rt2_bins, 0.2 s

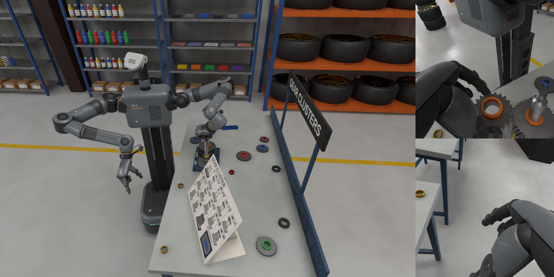R 554 -54 1004, 13 34 -93, 84 -53 -8, 63, tips 16 -8 123, 28 100 125, 6 44 75, -13 40 66. L 315 340 1107, -39 18 -90, 32 95 4, 34, tips 17 -11 124, 26 -79 125, 6 -45 63, -14 -43 57. Base. Camera 1418 235 1881, -81 9 -58, 11 99 0

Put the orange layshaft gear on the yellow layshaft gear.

0 128 128 128 128 128 128 88 128 128 128 128 128 128 128 128 128 128 128 128 116 132 123 130 130 128 205 128 128 128 128 128 128 128 128 128 128 128 128 128 128 128
